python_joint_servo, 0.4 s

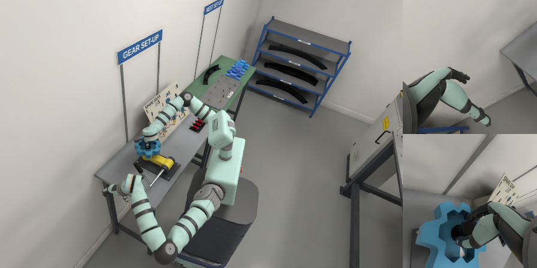R joints 121 38 -106 95 -126 113 -79, 518 -104 160, -1 0 -100, 46 -89 -1, 43, tips 13 11 104, 18 67 105, 4 67 105. L joints 54 91 -22 119 108 -95 73, 478 334 245, 0 0 -100, -100 0 0, 81, tips 13 10 103, 18 -89 104, 3 -89 105. Torso joints 230. Base. Camera 98 860 1301, 8 -72 -69, -96 -25 15
right.servo_j([2.118, 0.668, -1.849, 1.664, -2.191, 1.964, -1.377])
right.gripper.move(0.043)
right.move_thumb(0.013, 0.011, 0.104)
right.move_index(0.018, 0.067, 0.105)
right.move_middle(0.004, 0.067, 0.105)
left.servo_j([0.943, 1.589, -0.384, 2.072, 1.885, -1.656, 1.280])
left.gripper.move(0.081)
left.move_thumb(0.013, 0.010, 0.103)
left.move_index(0.018, -0.089, 0.104)
left.move_middle(0.003, -0.089, 0.105)
torso.move(0.230)
base.move(0.000, 0.000, 0.000)

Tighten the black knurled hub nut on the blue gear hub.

right.servo_j([2.055, 0.964, -1.790, 2.005, -2.342, 1.404, -1.800])
right.gripper.move(0.044)
right.move_middle(0.003, 0.067, 0.105)
left.servo_j([0.944, 1.589, -0.384, 2.071, 1.886, -1.658, 1.280])
